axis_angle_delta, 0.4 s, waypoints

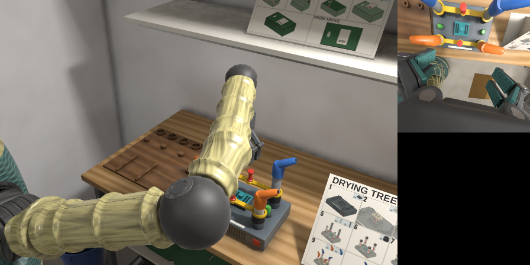R 603 -518 343, 1 0 -100, -19 -98 0, 112. Camera -209 -933 988, 70 47 -54, 56 -83 0

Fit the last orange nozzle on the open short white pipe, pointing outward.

position: -1.0 -3.1 1.2; rotation: 0.00 0.01 -1.00 27.1
